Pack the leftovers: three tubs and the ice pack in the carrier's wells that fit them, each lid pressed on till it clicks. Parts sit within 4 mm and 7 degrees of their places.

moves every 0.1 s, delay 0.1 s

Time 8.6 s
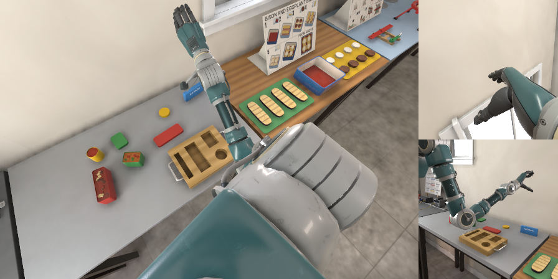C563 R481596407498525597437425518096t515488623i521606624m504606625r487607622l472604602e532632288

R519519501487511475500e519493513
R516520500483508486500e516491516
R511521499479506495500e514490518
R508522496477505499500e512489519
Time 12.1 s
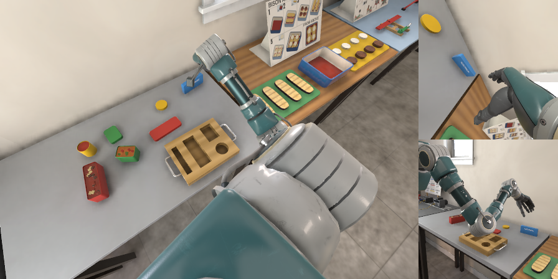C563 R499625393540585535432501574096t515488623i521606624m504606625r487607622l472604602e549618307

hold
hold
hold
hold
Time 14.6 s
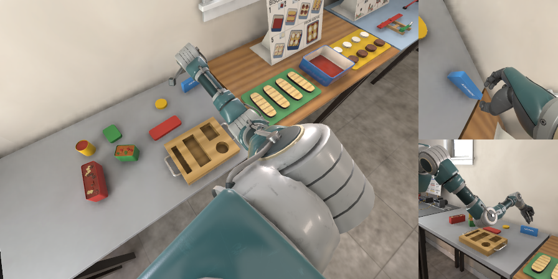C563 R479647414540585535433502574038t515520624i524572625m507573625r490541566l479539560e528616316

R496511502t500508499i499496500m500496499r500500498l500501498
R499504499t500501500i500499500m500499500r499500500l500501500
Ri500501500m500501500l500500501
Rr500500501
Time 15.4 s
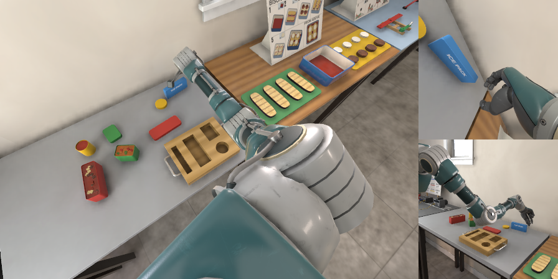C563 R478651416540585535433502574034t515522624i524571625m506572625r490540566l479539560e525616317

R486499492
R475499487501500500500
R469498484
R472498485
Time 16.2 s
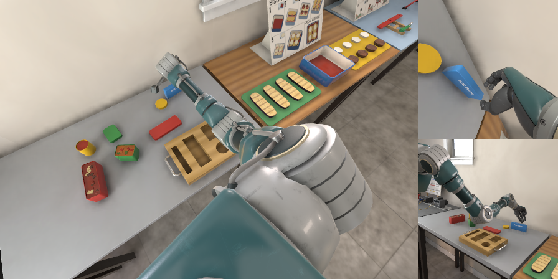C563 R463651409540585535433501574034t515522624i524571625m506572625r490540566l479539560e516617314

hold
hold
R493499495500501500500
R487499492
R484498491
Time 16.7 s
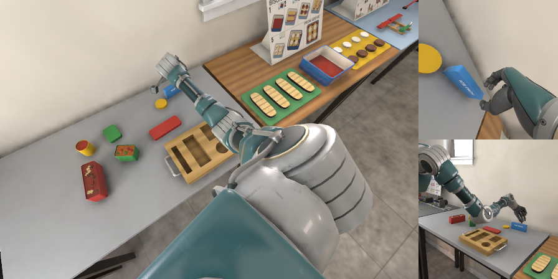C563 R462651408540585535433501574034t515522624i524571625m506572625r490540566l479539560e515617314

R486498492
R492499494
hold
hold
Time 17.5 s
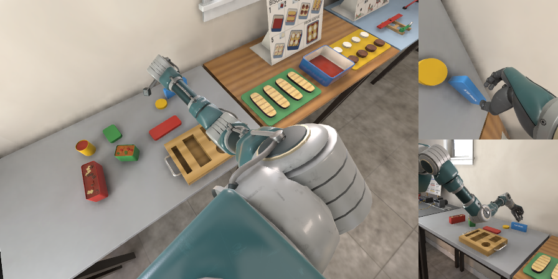C563 R457651406540585535433501575034t515522624i524571625m506572625r490540566l479539560e511617313

R500518498
R500521499
R500519498
R500512498500500501500
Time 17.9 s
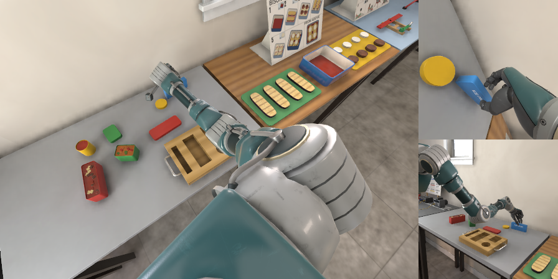C563 R457659406540585534434501575034t515522624i524571625m506572625r490540566l479539560e511618312

R500506498
hold
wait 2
R500500499t500505500i500495500m500495500
R500501499
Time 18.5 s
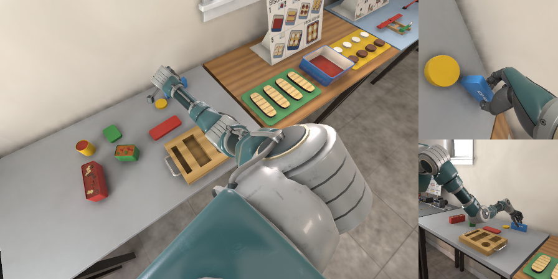C563 R457662406540585534434501575034t515522624i524571625m506572625r490540566l479539560e511618312

Rt500505500i500495500m500495500
Rt500504500i500495500m500495500
Rt500504500i500495500m500495500
Rt500504500i500494500m500495500
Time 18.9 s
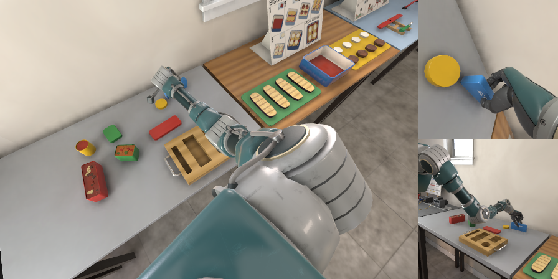C563 R457662406540585534434501575022t515528624i524565626m506565625r490540566l479539560e511618312

Rt500499500i500499500m500498500
Rt500508498i499496499m500497499r500500499l500500499
Rt501517495i499493497m500494497r500500497l500500497
Rt502523492i498490496m499491495l501500497
Rt502521493m499491496r500500497
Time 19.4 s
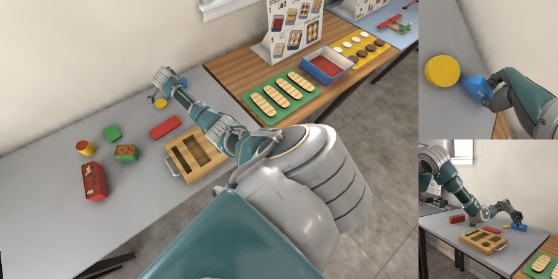C563 R457662406540585534434501575017t515530624i524562626m506562625r490540565l479539559e511618312

Rt502521493i498489497m499490496r500500497l501501497
Rr500500497
Ri499488496r500500497l500500498
R500497498r500500497l500500498
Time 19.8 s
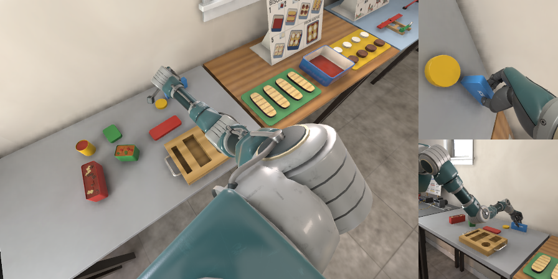C563 R457663406540585534434501575016t515531624i523562626m506562625r490540561l479540555e511618312

R501491496
R502484492i498489496r500501497l500501498
R504480478501496500500
R506480463502491500500
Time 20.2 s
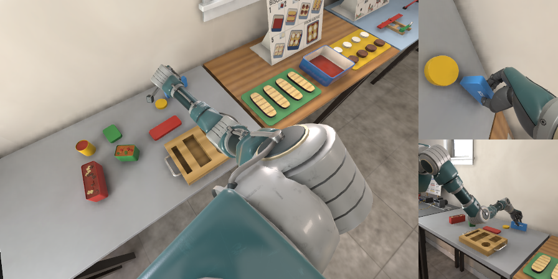C563 R457659404540585534434501575016t515531624i524561625m506562625r490541558l479540553e512619311

R508484455502486501500r499501499l500501499
R509488454502483501500
R509493456503482501500
R508495458503481502500r500502499
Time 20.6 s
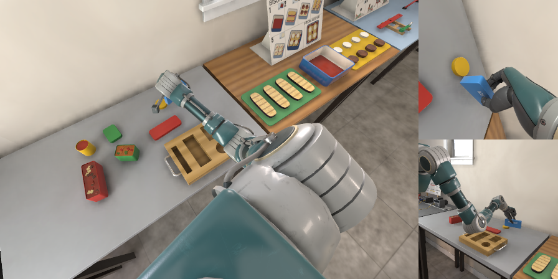C563 R460652388531584544421498561016t515531624i524561625m506561625r490542556l478541551e528626303

R508495459502481502500
R508495460502481502500
R508495462502481503500
R508495463502481503500
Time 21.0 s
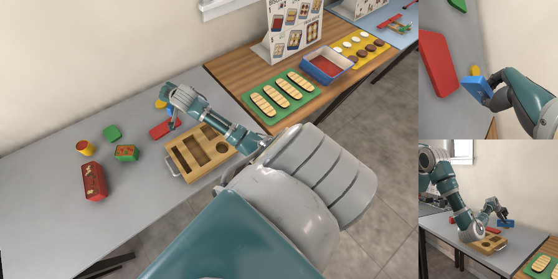C563 R463650372515583554407493537016t515531624i524561625m506561625r490543556l478542551e547626297

R508495463501482503500
R508496463501482503500
R508496464501481503500
R508495464501481503500
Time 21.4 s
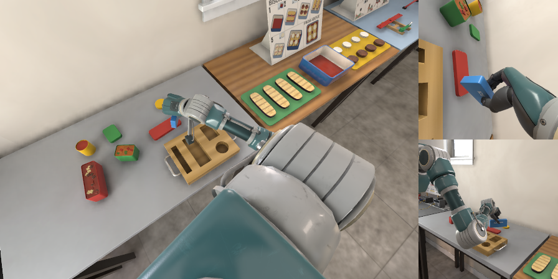C563 R465648356496582557401488510016t515531624i524561625m506561625r490543556l478541551e564620294

R508495464501481503500
R508495464501481503500
R508495463500481503500
R508495462500481504500
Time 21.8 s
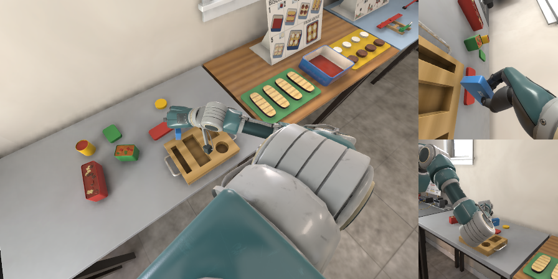C563 R468646341477580555403484482016t515531624i524561625m506561625r490543556l478541551e580606298

R508496460500481504500
R509498458500482503500
R509502457499483503500
R508506458499485503500
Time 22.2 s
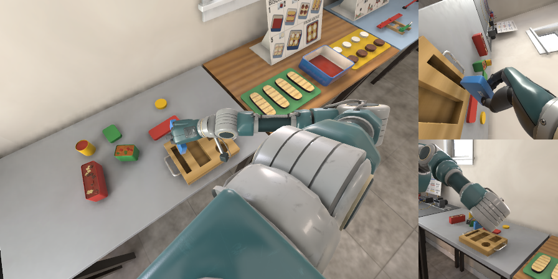C563 R470645324459579546412480456016t515531624i524561625m506561625r490543556l478541551e588588305

R505512471500491501500
R502514485500496500500
R500510495
hold
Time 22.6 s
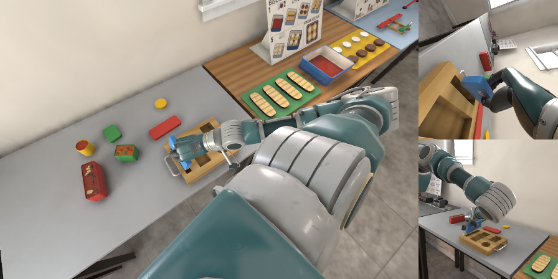C563 R473649312451578539420477444016t515531624i524561625m506561625r490543556l478541551e589583309

hold
hold
hold
R500500498
R501502497499500500500
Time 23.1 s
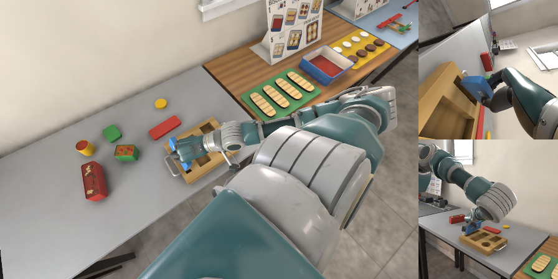C563 R473650312451578538420477444016t515531624i524561625m506561625r490543556l478541551e589583309

R502504497
R501505498
R500505498500500501500
R500503498
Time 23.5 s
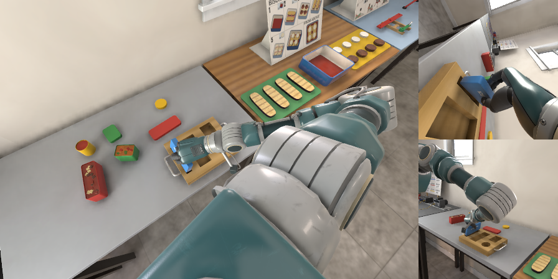C563 R473652311450578537421476444016t515531624i524561625m506561625r490543556l478541551e588583309

R501502498
R501501498500500499500
R501501498500500498500
R498501497501500495500
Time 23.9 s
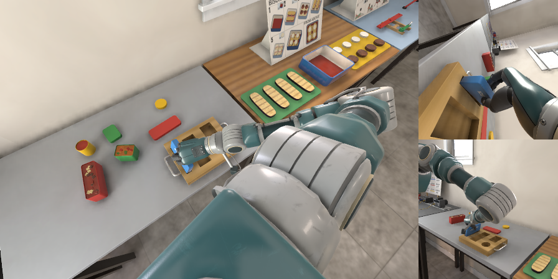C563 R474653311451579537420476444016t515531624i524561625m506561625r490543556l478541551e588584309

R496502497502500493500e499513492
R495503498502501492500e497516492
R496504497502500491500e495514495
R495503498502500491500e493513498
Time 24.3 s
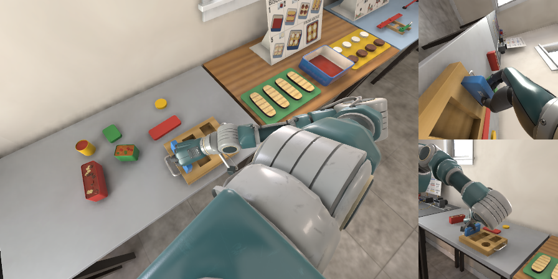C563 R473655310459582539418486444016t515531624i524561625m506561625r490543556l478541551e588589306

R495503498502500492500
R496504498502500493500
R496504498501500494500
R497504498501500496500
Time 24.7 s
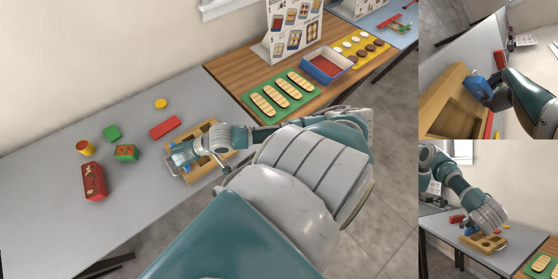C563 R472657310469585542417497444016t515531624i524561625m506561625r490543556l478541551e584595305

R499505499
R500505498
R500505498
R500504499
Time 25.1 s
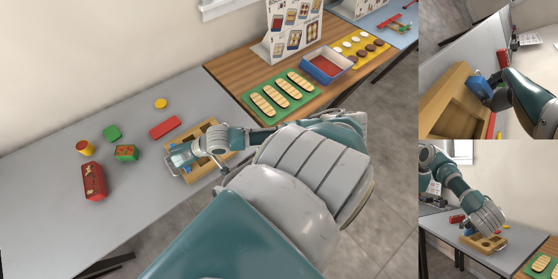C563 R471659310471586542417500444016t515531624i524561625m506561625r490543556l478541551e583598304

R499503499
R499502499
hold
R499499499
hold
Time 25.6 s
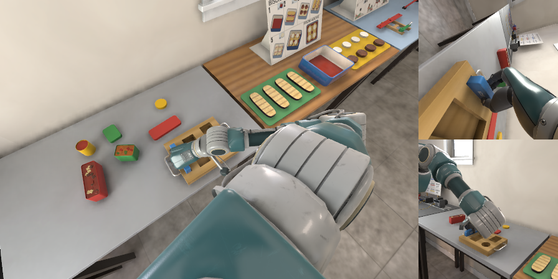C563 R471660310470586542417499444016t515530624i524561625m506561625r490543556l478541551e582599304

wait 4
R500499498t502520494i498490497m500492497
R500498498t501509498i499495499m500496499
Rt500499500i501500500m499500500
Ri500501500m500501500
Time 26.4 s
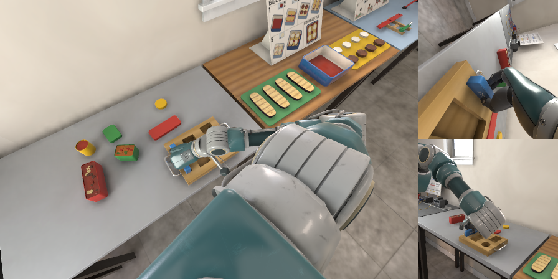C563 R471660310471586542417499444016t515530624i523561626m506562625r490543556l478541551e583598304

Rt500499500i500502500m500502500
Rt500499500i500502500m500502500
Rt500497500i500504500m500504500
R499497499t500497499
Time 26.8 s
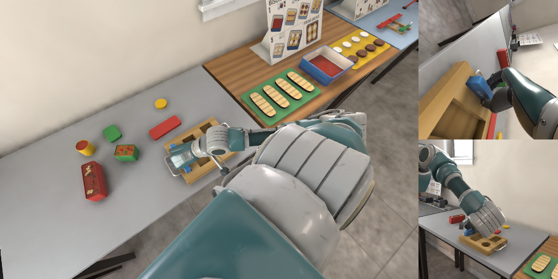C563 R471660310471586542417499444021t515528625i524563626m506564626r490543556l478541551e583598304

R499490499t500492500i500509500m500508500r500499502l501498503
R496479499t500488500i500513500m500513500r500498506l500498505
R490469497500501499500t500484500i500517500m500516500r500498504l500499504
R478467494t500488500i500513500m501513500r500498506l500500502
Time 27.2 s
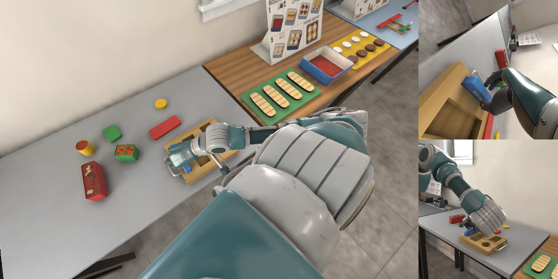C563 R470655310471586542417499444038t515520625i524573626m506573626r490542558l479540554e583597305

R464474490500502500500r500499505l500500502
R454484487500502500500
R450493485500502499500r500500502
R449498485500502499500l501500502
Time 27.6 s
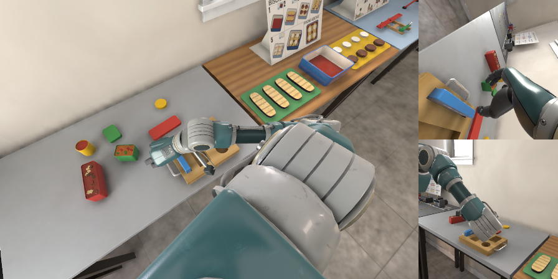C563 R457644307472586543416500446063t515508625i524586626m507586626r490540565l478540557e569610305

R449501485500503500500
R450503486500503500500
R450503485500503500500l500500501e444521484
R450503485500503500500e445516484
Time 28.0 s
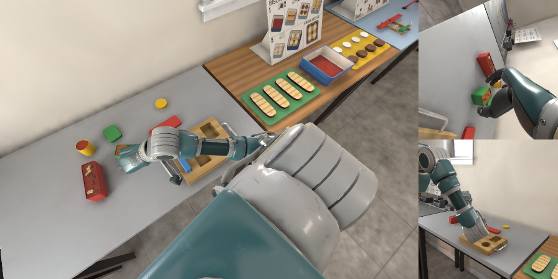C563 R436645301475586544414501449063t515508625i524586626m507586626r490540566l479539559e544625301

R450503485500503500500e447511485
R450503486500503500500e449506486
R450503485499502500500e451499493
R451504485500502500500e454490508
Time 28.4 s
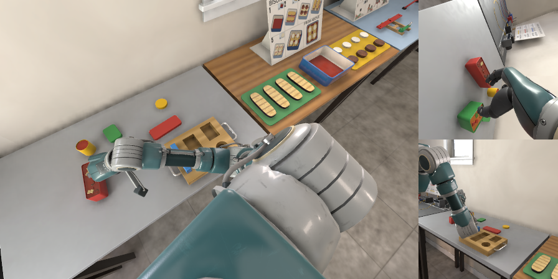C563 R414647295478587544411501454063t515508625i524586626m507586626r490540566l479539559e521630294

R455506487500502500500e458486512
R464508490e468490503
R477510493e482496496
R489509495500500501500e493500496
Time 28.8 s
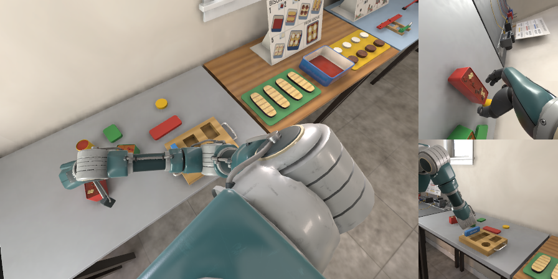C563 R396649290480587545410502456063t515508625i524586626m507586626r490540566l479539559e503626296

hold
hold
hold
hold
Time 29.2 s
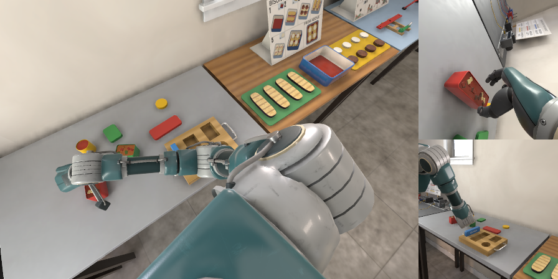C563 R393652289479587545410501456063t515508625i524586626m507586626r490540566l479539559e501626295

R500500499
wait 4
R500500499
hold
hold
R501505499
R501511498
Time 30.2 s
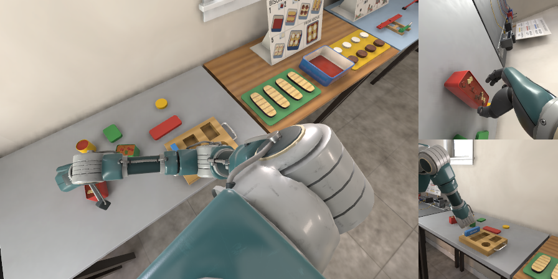C563 R393652290479587545410501456063t515508625i524586626m507586626r490540566l479539559e501626295

R501517497
R500521498
R500519499
R500513499
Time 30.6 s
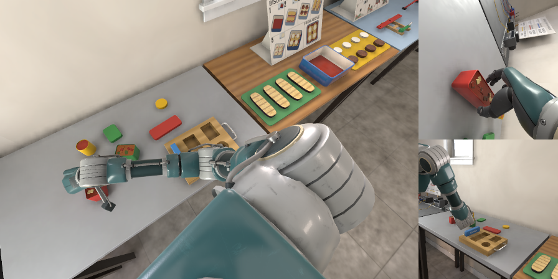C563 R393660289479587545410501456063t515508625i524586626m507586626r490540566l479539559e503627294

R500506498
hold
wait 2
R500500499t500504500i500497500m500495500
R500501499
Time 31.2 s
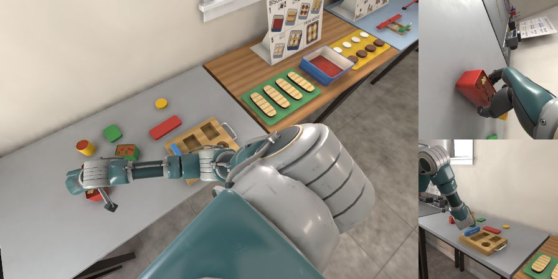C563 R393662289479587545410501456063t515508625i524586626m507586626r490540566l479539559e503627293

R500501499t500504500i500497500m500495500
Rt500504500i500496500m500494500
Rt500504500i500496500m500494500
Rt500504500i500496500m500498500
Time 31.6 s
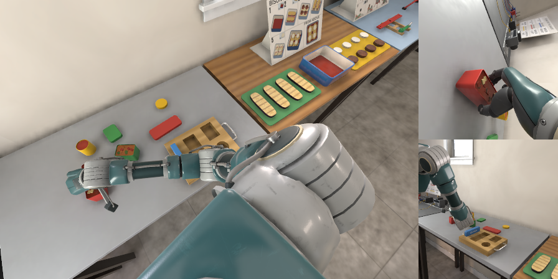C563 R393663289479587545410501456054t515512625i524582626m507580626r490540566l479539559e503627293

Rt500504500i500495500m500501500
Rt500499500i500494500
R500500499t500500499i500499499m500498499
Rt501513498i499494499m500492498r500500499l500500499
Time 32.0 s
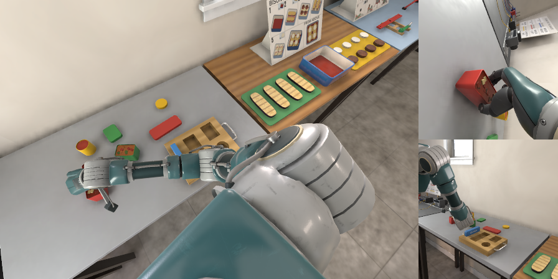C563 R393662289479587545410501456049t515514625i524578626m507579626r490540566l479539559e503627293

Rt502526495i499489498m499487497r500500497l500500497
Rt503533492i498484497m499485496l501500497
Rr500500497
Rt503532492i499484497m500484495r500500497l501501498
